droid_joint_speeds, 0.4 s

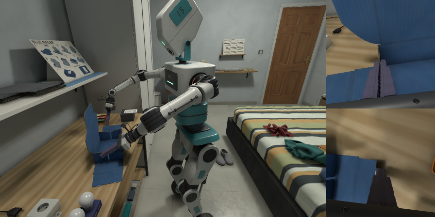R joints 75 60 -97 74 111 -48 11, 566 -350 43, 29 37 -88, -8 -91 -41, 0. L joints 77 19 -124 99 0 -72 120, 581 64 57, 89 -7 -46, -8 -100 0, 2. Torso joints 384. Base. Camera 461 861 616, -27 -89 -37, -95 31 -3

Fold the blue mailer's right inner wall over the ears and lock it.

[0.04, 0.16, -0.13, 0.41, 0.12, 0.49, 0.21, 0.86, 0.02, 0.01, 0.01, 0.03, 0.02, -0.01, -0.01, 1.00, -0.009, 0.000, 0.000, 0.000]
